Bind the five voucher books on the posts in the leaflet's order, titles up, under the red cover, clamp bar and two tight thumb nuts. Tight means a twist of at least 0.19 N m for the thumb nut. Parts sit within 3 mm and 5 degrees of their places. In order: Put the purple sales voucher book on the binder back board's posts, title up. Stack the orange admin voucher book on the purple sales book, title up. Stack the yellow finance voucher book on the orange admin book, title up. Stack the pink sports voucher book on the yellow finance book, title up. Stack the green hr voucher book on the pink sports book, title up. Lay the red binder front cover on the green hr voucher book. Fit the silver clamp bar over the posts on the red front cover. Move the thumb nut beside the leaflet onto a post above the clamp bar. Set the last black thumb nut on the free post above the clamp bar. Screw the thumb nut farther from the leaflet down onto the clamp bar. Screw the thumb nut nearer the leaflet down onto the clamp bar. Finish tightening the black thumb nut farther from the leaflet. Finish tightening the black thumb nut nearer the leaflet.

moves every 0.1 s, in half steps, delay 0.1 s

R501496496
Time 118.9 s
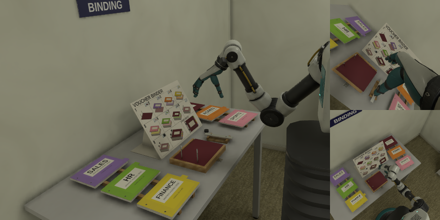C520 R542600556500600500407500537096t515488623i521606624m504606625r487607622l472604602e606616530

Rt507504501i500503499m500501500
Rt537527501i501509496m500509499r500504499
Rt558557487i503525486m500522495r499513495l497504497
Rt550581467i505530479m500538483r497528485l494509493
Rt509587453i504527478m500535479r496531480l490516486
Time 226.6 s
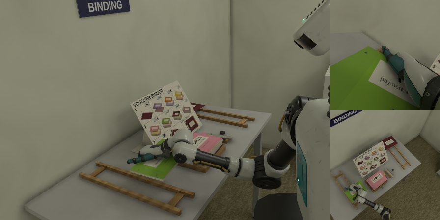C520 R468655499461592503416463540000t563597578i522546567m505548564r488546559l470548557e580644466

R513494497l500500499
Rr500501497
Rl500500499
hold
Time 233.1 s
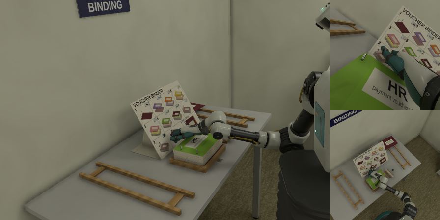C520 R508662555461592507417462541000t564596580i523580605m505584611r487578606l469569591e621646519

R498496500
R498496500
R498496500
hold
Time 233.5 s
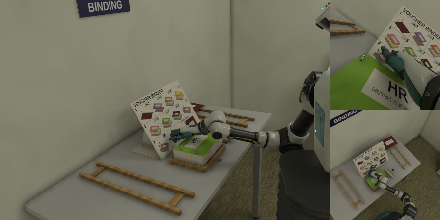C520 R507662556461592507417462541000t564596580i523580605m505584611r487578606l468569591e621646519

R498496500
R498496501
R498496501
R498496501
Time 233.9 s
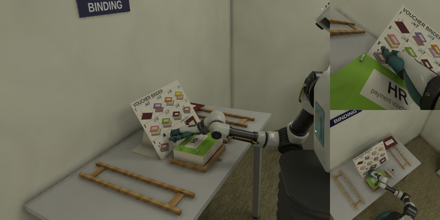C520 R506662556461592507417462541000t564596580i523580605m505584611r487578606l468569591e620646519

R498496500
R498496500
R498496500
R496496501
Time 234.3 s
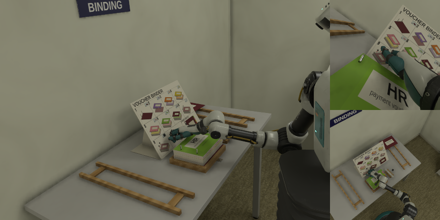C520 R506662557461592507417462541000t564596580i523580605m505584611r487578606l468569591e619646519

R496496501
R496496501
hold
R498496500
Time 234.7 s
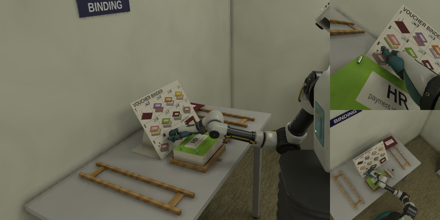C520 R505662557461592507417462541000t564596580i523580605m505584611r487578606l468569591e618646519

hold
hold
hold
R503486497
R503474497
